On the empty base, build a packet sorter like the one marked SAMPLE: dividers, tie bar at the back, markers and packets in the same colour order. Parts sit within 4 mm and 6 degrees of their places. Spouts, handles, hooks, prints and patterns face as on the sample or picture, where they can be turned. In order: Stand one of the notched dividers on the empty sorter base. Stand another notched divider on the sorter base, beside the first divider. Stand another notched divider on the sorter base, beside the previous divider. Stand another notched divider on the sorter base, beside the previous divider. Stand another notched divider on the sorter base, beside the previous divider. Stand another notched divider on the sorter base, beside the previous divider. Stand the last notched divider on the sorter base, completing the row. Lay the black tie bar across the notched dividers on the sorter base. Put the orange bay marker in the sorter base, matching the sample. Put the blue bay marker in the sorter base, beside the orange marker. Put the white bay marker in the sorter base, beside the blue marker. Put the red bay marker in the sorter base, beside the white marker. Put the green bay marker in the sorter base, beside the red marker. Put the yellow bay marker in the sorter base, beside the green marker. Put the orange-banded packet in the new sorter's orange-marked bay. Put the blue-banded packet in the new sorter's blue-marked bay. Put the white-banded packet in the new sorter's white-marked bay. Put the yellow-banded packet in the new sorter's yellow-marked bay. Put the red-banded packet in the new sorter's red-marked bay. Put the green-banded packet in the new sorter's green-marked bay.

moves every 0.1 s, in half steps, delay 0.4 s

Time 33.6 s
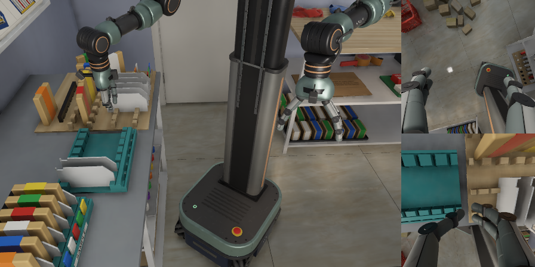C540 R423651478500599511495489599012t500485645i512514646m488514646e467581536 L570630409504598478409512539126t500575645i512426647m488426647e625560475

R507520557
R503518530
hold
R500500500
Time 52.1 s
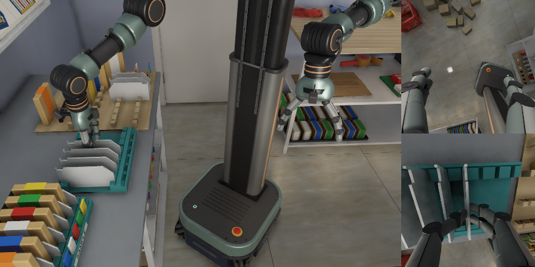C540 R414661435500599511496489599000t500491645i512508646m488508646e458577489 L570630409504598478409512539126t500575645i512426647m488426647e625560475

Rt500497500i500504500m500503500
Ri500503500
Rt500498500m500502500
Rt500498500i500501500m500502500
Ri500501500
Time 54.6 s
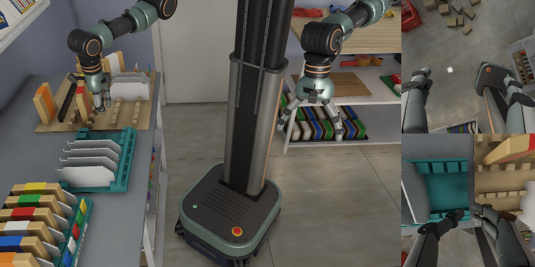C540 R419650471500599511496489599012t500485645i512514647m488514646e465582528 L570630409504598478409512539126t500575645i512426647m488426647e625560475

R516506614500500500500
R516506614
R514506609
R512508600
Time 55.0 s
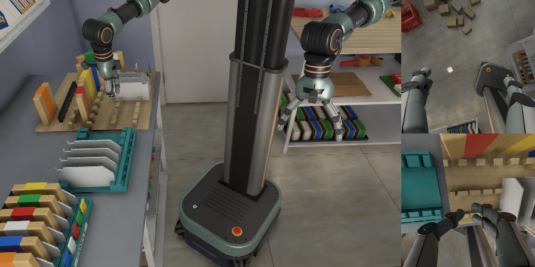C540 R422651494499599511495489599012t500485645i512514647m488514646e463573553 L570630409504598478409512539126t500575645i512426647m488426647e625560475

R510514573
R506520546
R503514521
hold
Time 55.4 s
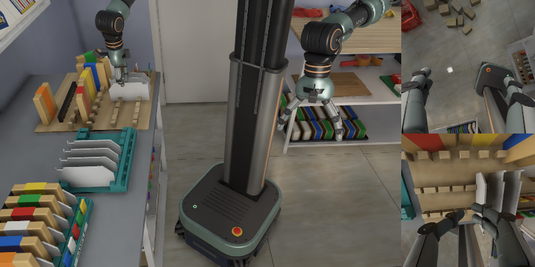C540 R425653517499599511496489599012t500485645i512514647m488514646e456556572 L570629409504598478409512539126t500575645i512426647m488426647e625560475

R501500497
hold
hold
R500498500
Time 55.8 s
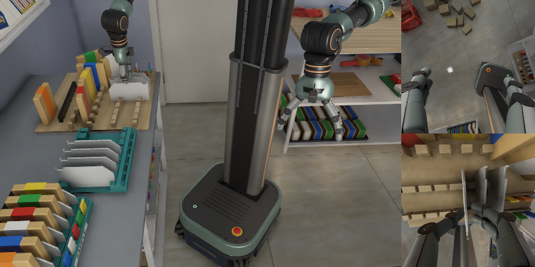C540 R426656523499599511496489599012t500485645i512514647m488514646e456553575 L570629409504598478409512539126t500575645i512426647m488426647e625560475

hold
R502504499
R501516497
R503524496
R503526496
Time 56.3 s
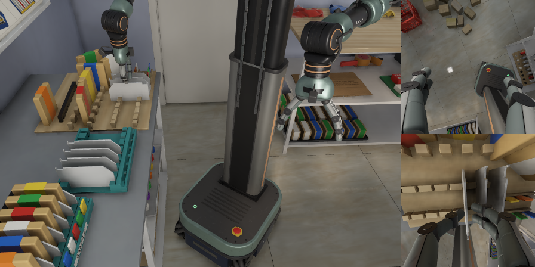C540 R426656523499599511496489599012t500485645i512514647m488514646e456554575 L570629409504598478409512539126t500575645i512426647m488426647e625560475

R502518499
R502508499
hold
R500500500
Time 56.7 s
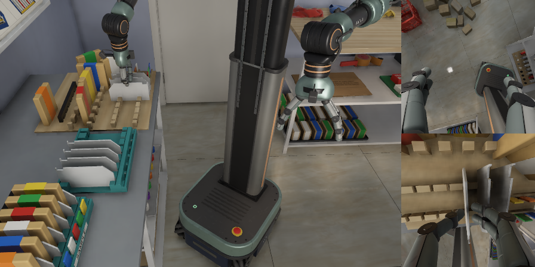C540 R426660523499599511496489599012t500485645i512514647m488514646e460558573 L570629409504598478409512539126t500575645i512426647m488426647e625560475

Rt500504500i500495500m500496500
hold
Rt500504500i500495500m500496500
Rt500504500i500495500m500495500
Rt500504500i500495500
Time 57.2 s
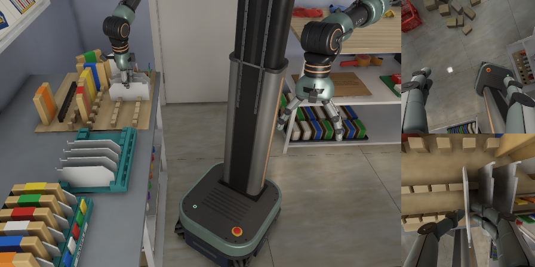C540 R426662523499599511496489599012t500485645i512514647m488514646e460559572 L570629409504598478409512539126t500575645i512426647m488426647e625560475

Rt500499500i500499500m500495500
Rt500503499i500497499m500498499
Rt500508496i500494497m500495497
Rt500513494i500491496m500493496
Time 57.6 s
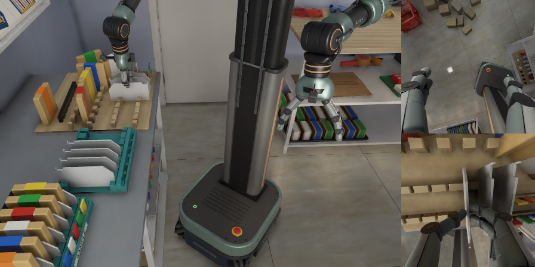C540 R426662523499599511496489599002t500490646i512508647m488509647e460559572 L570629409504598478409512539126t500575645i512426647m488426647e625560475

Rt500513494i500490495m500492496
hold
hold
hold
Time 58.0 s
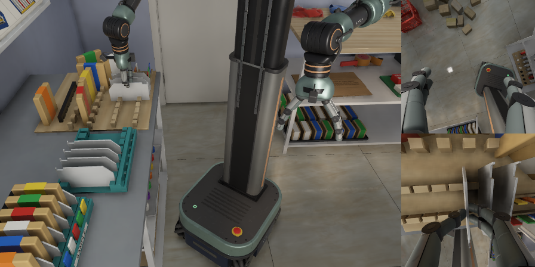C540 R426662523499599511496489599000t500490645i512507647m488507646e460559572 L570629409504598478409512539126t500575645i512426647m488426647e625560475

hold
R501498497
hold
R501498497
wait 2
R499474498
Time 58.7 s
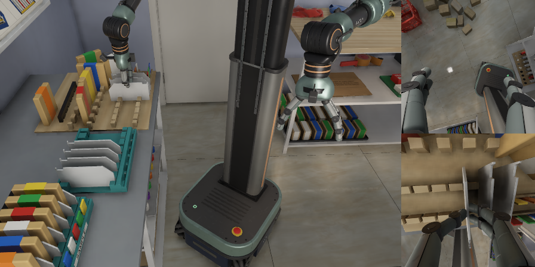C540 R426662522499599511496489599000t500491645i512507646m488507646e461559572 L570629409504598478409512539126t500575645i512426647m488426647e625560475

R500450496500496500500
R497432479500476500500
R495426456501452497500
R491428434501426497500
R488438419501410497500
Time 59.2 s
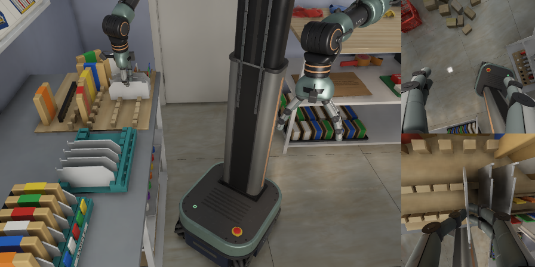C540 R426655522499599511493489599000t500491645i512507646m488507646e458555574 L570629409504598478409512539126t500575645i512426647m488426647e625560475

R488450413502400499500
R488464415502400499500
R488474413502398499500
R488482413502398499500
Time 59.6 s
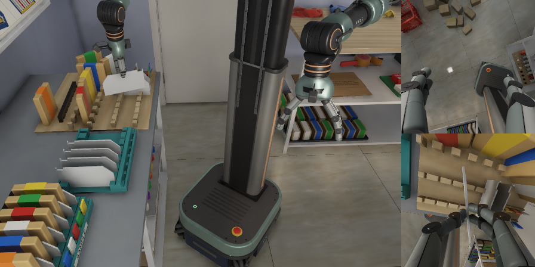C540 R424641508495599510442489581000t500491645i512507646m488507646e452554573 L570629409504597478409512539126t500575645i512426647m488426647e625560475

R488490413502398499500
R488496415502400499500
R488500413500396500500
R486504414500396500500
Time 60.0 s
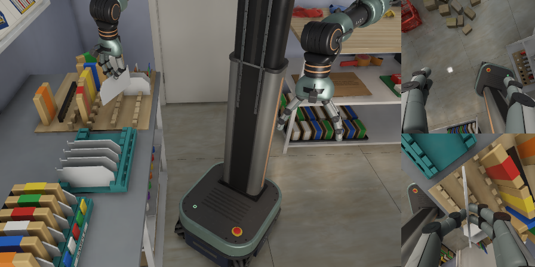C540 R421637492490599506406489531000t500491645i512507646m488507646e459568560 L570629409504598478409512539126t500575645i512426647m488426647e625560475

R487508417501400502500
R486512414501398502500
R487520416501398502500
R485526416501398502500
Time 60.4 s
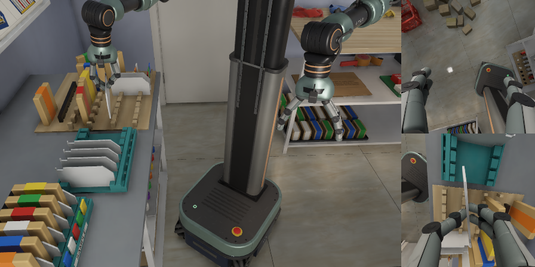C540 R418637474489599499408489462000t500491645i512507646m488507646e464578544 L570630409504598478409512539126t500575645i512426647m488426647e625560475

R487536422501404502500
R488542428499414503500
R493544448498436501500
R495540471498460501500
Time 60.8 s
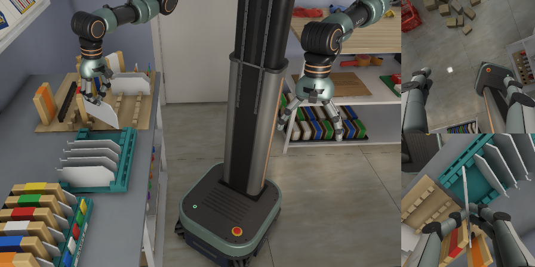C540 R415642454492599492465489407000t500491645i512507646m488507646e465582526 L570630409504598478409512539126t500575645i512426647m488426647e625560475

R500524491500484500500
hold
hold
hold
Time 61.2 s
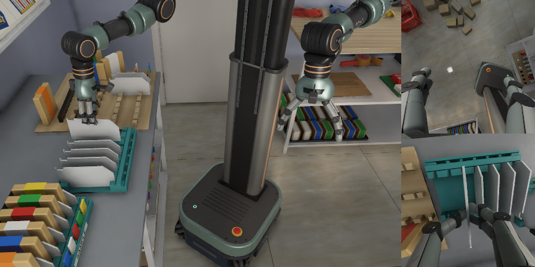C540 R413650445496599489502489401000t500491645i512507646m488507646e463583514 L570630409504598478409512539126t500575645i512426647m488426647e625560475

hold
hold
R499498503
hold
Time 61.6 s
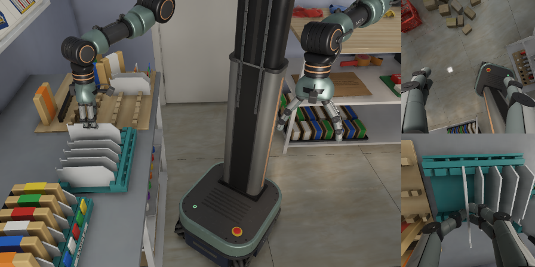C540 R413652444496599489504489401000t500491645i512507646m488507646e463583514 L570630409504598478409512539126t500575645i512426647m488426647e625560475

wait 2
R504508503
R506516504500504500500
R509520505
R505520502
R501522502499500498500
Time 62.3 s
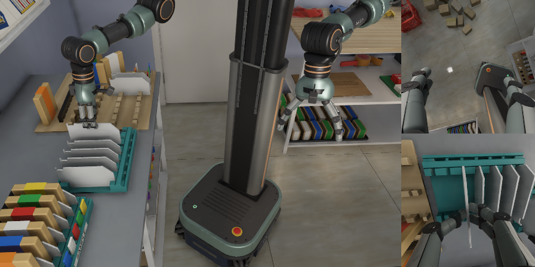C540 R413652444496599489504489401000t500491645i512507646m488507646e463583514 L570630409504598478409512539126t500575645i512426647m488426647e625560475

R497522499500500496500
R493522499499500494500
R493520499499500494500
R496512500500500496500
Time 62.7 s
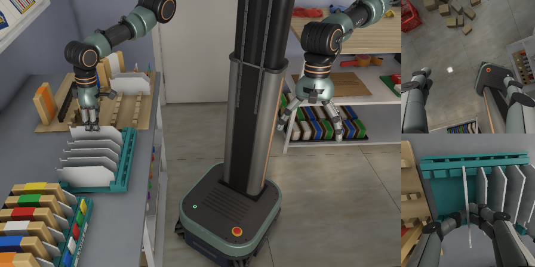C540 R414657445496599489502489401000t500491645i512507646m488507646e464583513 L570630409504598478409512539126t500575645i512426647m488426647e625560475

hold
hold
hold
hold
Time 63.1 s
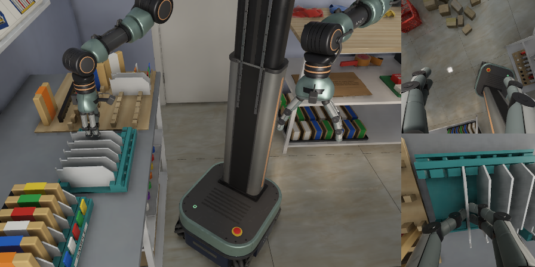C540 R413661445500599489502489401000t500491645i512507646m488507646e461582511 L570630409504598478409512539126t500575645i512426647m488426647e625560475

Rt500509496i500493497m500493497
Rt500503499i500498499m500498499
Rt500499500i500501500m500501500
Rt500498500i500502500m500502500
Rt500497500i500503500m500503500
Rt500496500i500504500m500504500
Rt500497500i500504500
hold
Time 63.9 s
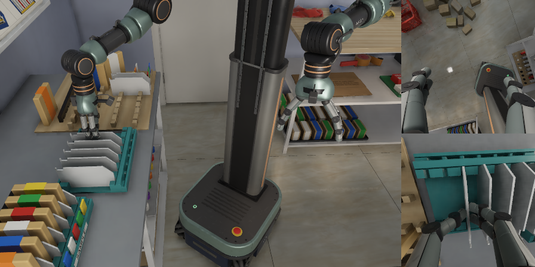C540 R413661444500599489502489401003t500489645i512509647m488509646e461582511 L570630409504598478409512539126t500575645i512426647m488426647e625560475

Ri500502500m500502500
hold
Ri500501500
hold
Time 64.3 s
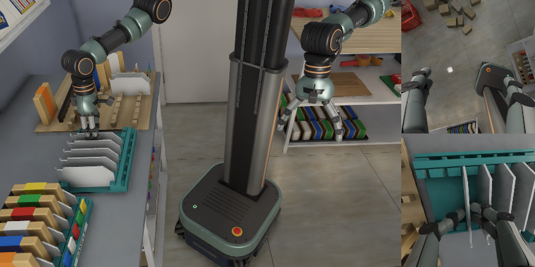C540 R413661444500599489502489401010t500486645i512512647m488513646e461582511 L570630409504598478409512539126t500575645i512426647m488426647e625560475

Rt500499500
hold
hold
hold
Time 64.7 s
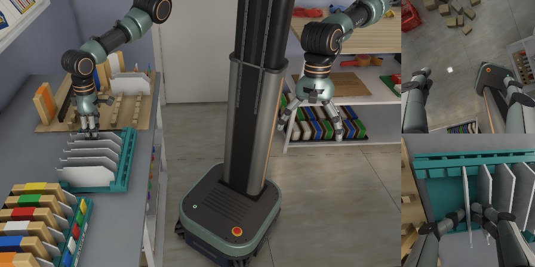C540 R413661444500599489502489401011t500486645i512514647m488514646e461582511 L570630409504598478409512539126t500575645i512426647m488426647e625560475

hold
R502478504
R502456508500508500500
R504444531501532502500
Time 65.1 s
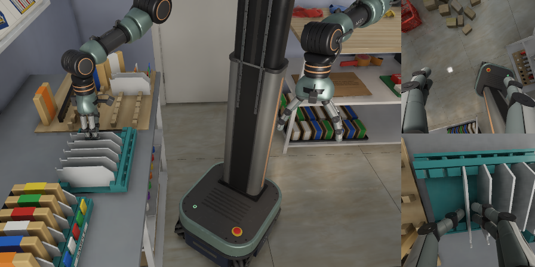C540 R413661444500599489502489401012t500485645i512514647m488514646e461582511 L570630409504598478409512539126t500575645i512426647m488426647e625560475

R509444560501558502500
R513450584500580504500
R513458593500592504500
R515470597502598504500
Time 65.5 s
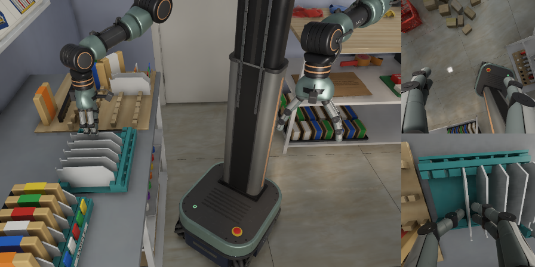C540 R414653448498599490487489401012t500485645i512514647m488514646e462583515 L570630409504598478409512539126t500575645i512426647m488426647e625560475

R514478595503598501500
R513486593505598502500
R511490594505600502500
R511494594505600502500
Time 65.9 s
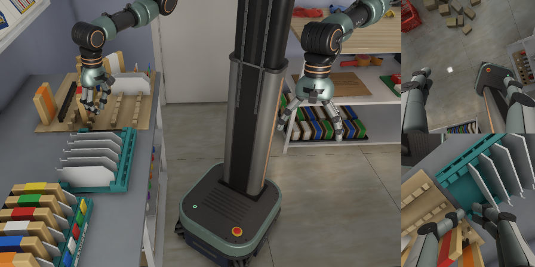C540 R416645465490599493437488423012t500485645i512514647m488514646e465581535 L570630409504598478409512539126t500575645i512426647m488426647e625560475

R511498592504596500500
R510502595504598500500
R510504595504600500500
R511508592504598498500
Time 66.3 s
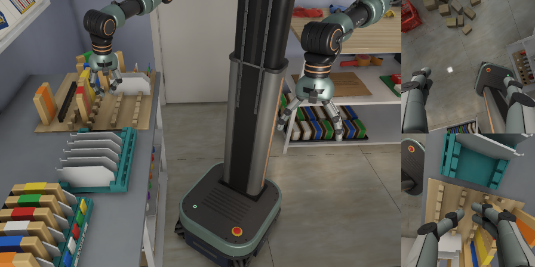C540 R419643487488599505401489489012t500485645i512514647m488514646e464575550 L570630409504598478409512539126t500575645i512426647m488426647e625560475

R511512594503598496500
R510518595503598496500
R510524595505598496500
R510532591503594496500
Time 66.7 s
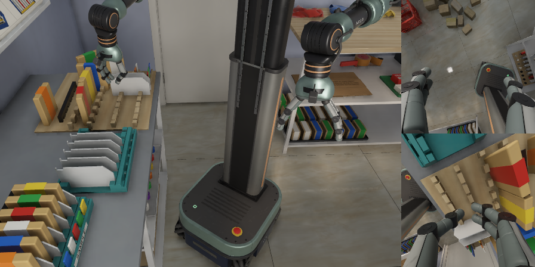C540 R421645506496599514417489554012t500485645i512514647m488514646e457564565 L570629409504598478409512539126t500575645i512426647m488426647e625560475

R509538584503588496500
R507538561501564497500
R505534539501542497500
R505520515500518500500
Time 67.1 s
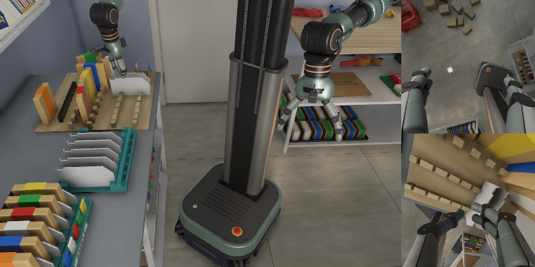C540 R423649524507599515462489592012t500485645i512514647m488514646e447548575 L570629409504598478409512539126t500575645i512426647m488426647e625560475

R502506504500506500500
hold
R500498500
hold
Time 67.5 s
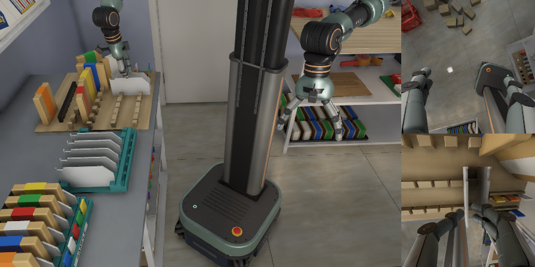C540 R424656533513598511494489599012t500485645i512514647m488514646e447546577 L570629409504598478409512539126t500575645i512426647m488426647e625560475

hold
R501498497
R503498496
hold
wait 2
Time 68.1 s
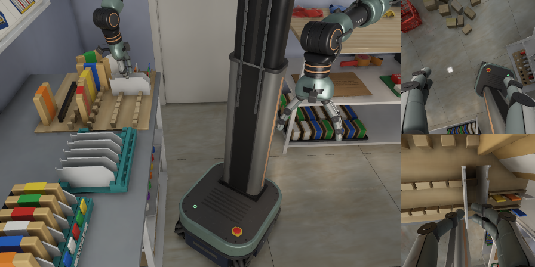C540 R424656533514598512494489599012t500485645i512514647m488514646e447546577 L570629409504598478409512539126t500575645i512426647m488426647e625560475

R500510500
R500522500
R502526499
R504522498
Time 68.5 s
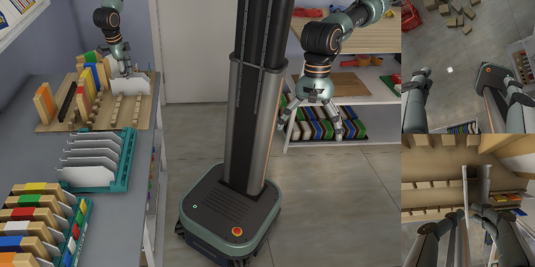C540 R425656532514598512494489599012t500485645i512514647m488514646e447546577 L570629409504598478409512539126t500575645i512426647m488426647e625560475

R502512499
hold
hold
Rt500504500i500496500m500496500
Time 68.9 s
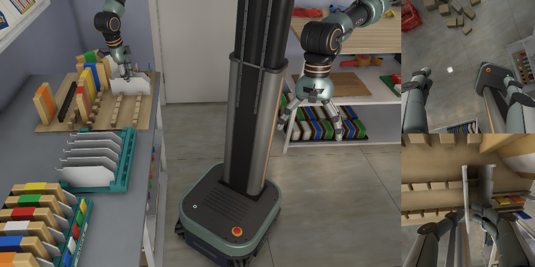C540 R425661533514598512494489599012t500485645i512514647m488514646e451551575 L570629409504598478409512539126t500575645i512426647m488426647e625560475

Rt500505500i500495500
Ri500495500m500496500
Rt500505500i500495500m500495500
Rt500505500i500495500
Rt500499500i500499500m500495500
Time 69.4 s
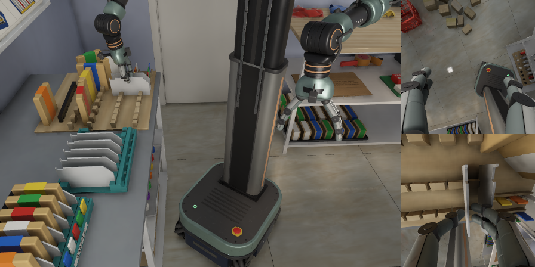C540 R425662533514598512494489599007t500487645i512511647m488512646e452552574 L570629409504598478409512539126t500575645i512426647m488426647e625560475

Rt500503498i500497498m500498499
R502500499t500508496i500493497m500495497
Rt500514494i500491496m500493496
Ri500490496m500492496
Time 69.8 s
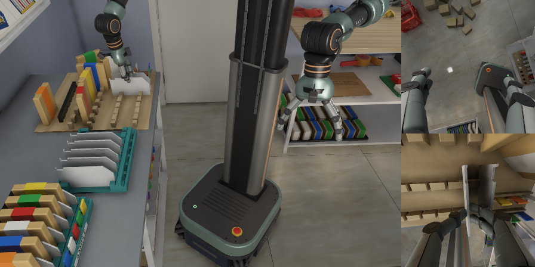C540 R425661533514598512494489599002t500490646i512508648m488508647e451552574 L570629409504598478409512539126t500575645i512426647m488426647e625560475

hold
Rm500491496
hold
hold
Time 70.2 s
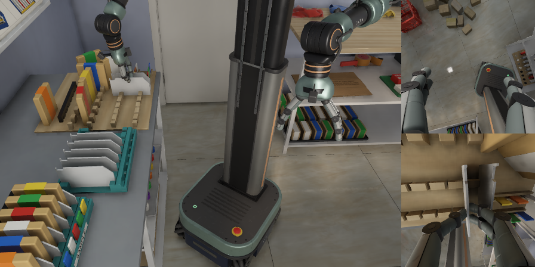C540 R425662533514598512494489599000t500491645i512507647m488508646e452552574 L570629409504598478409512539126t500575645i512426647m488426647e625560475

R499474498
R499450494
R497436475
R494434450501500502500
R490440418
R487452398
R486466387
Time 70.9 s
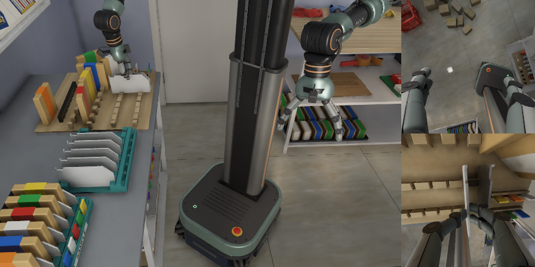C540 R425655532513598512494489599000t500491645i512507647m488508646e445544577 L570629409504598478409512539126t500575645i512426647m488426647e625560475

R485474383499500503500
R484486382
R484494382500500504500
R484500382
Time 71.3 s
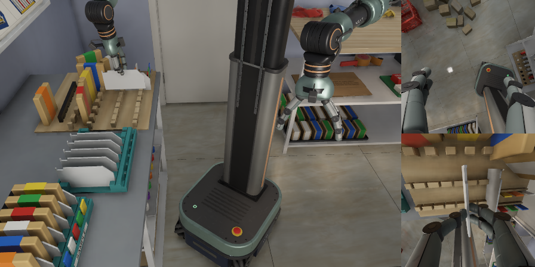C540 R422644512512598512494489599000t500491645i512507647m488508646e444552570 L570629409504597478409512539126t500575645i512426647m488426647e625560475

R484502382
R484508382501500502500
R485514385
R486522391500500504500
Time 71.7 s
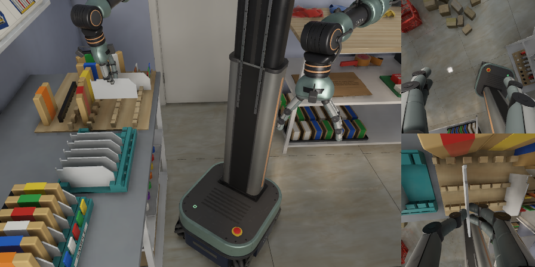C540 R418642490510599511495489599000t500491645i512507647m488508646e453573548 L570629409504597478409512539126t500575645i512426647m488426647e625560475

R487528402
R491532434
R495534462
R499522489
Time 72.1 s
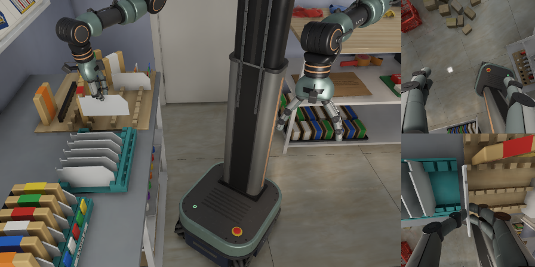C540 R415644466510599512495488599000t500491645i512507647m488508646e457581519 L570630409504598478409512539126t500575645i512426647m488426647e625560475

hold
R501498502
hold
hold
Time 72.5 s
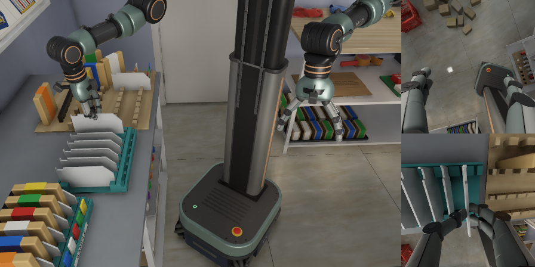C540 R413652453509599513495488599000t500491645i512507647m488508646e457581508 L570630409504598478409512539126t500575645i512426647m488426647e625560475

R502506499499502503500
R504514500499504503500
R504520500499504503500
R504520503
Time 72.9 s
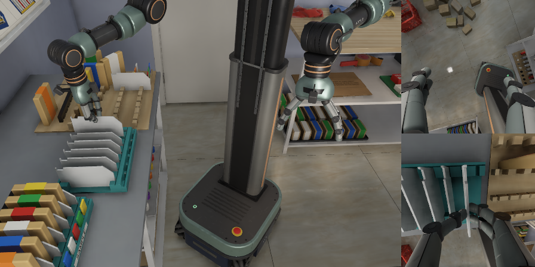C540 R413652453508599512495488599000t500491645i512507647m488508646e457581508 L570630409504598478409512539126t500575645i512426647m488426647e625560475

R501522502499500498500
R497522504499500494500
R492522502501500493500
R493520503501500493500
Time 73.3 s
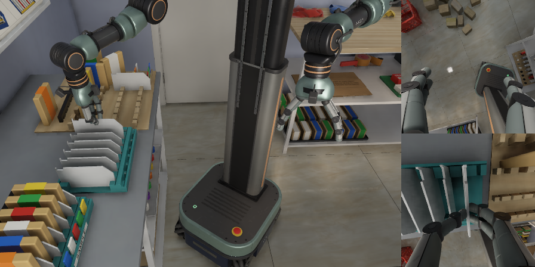C540 R414655453507599512497489599000t500491645i512507647m488508646e458581507 L570630409504598478409512539126t500575645i512426647m488426647e625560475

R496512502
hold
hold
hold
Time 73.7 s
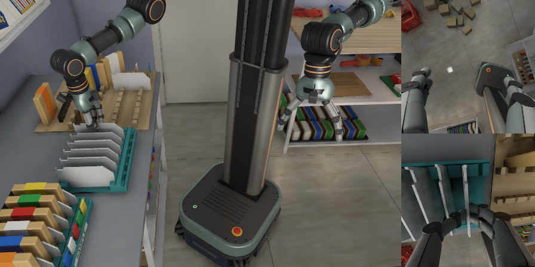C540 R413660453511599512497488599000t500491645i512507647m488508646e455580504 L570630409504598478409512539126t500575645i512426647m488426647e625560475

hold
hold
hold
hold
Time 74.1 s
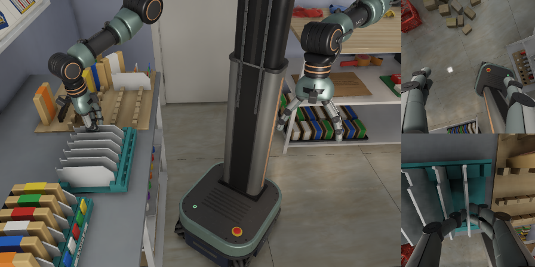C540 R412661453512599512497489599000t500491645i512507647m488508646e454580504 L570630409504598478409512539126t500575645i512426647m488426647e625560475

hold
Rt500506497i500495498m500496498
Rt500501500i500499500m500499500
Rt500498500i500502500m500501500
Rt500497500i500503500m500503500
R502500504t500496500i500504500m500504500
Ri500504500m500504500
Ri500504500
Rt500499500
Rt500499500m500501500
